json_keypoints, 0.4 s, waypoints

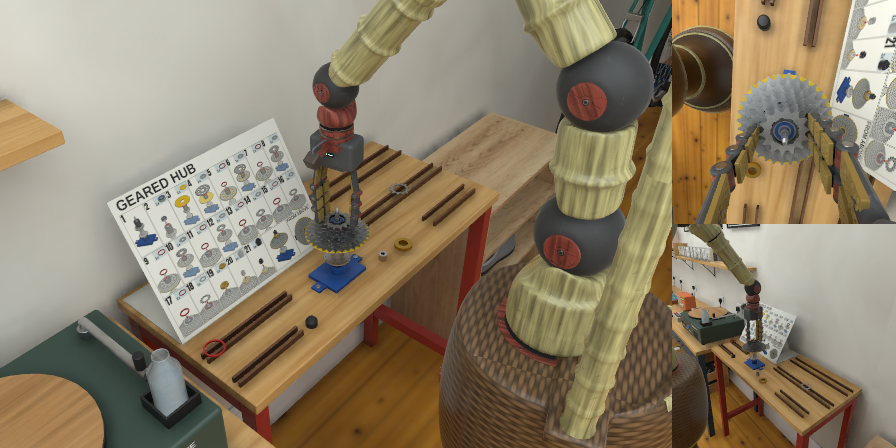R 479 -132 160, -1 0 -100, 99 -11 -1, 59. Base. Camera 55 821 919, 33 -73 -60, -91 -41 -1
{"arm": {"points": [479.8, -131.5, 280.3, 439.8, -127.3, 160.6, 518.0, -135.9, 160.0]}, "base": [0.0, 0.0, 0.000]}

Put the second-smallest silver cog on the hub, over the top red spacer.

{"arm": {"points": [479.4, -132.1, 280.1, 433.7, -127.3, 160.5, 523.0, -137.2, 159.8]}, "base": [0.3, -0.4, 0.000]}
